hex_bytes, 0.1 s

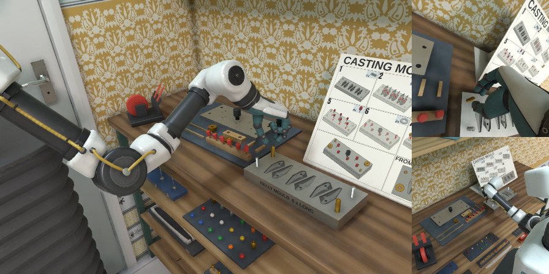R 128 434 749, 5 100 -1, 96 -4 26, 18, tips 15 30 124, 23 63 126, 6 63 125, -10 40 66, -21 39 60. Base. Camera 522, -5 48 87, 99 10 0

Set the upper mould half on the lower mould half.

8C28037FD8008008009D08007E680080081A800800820800800800800800800800800800800
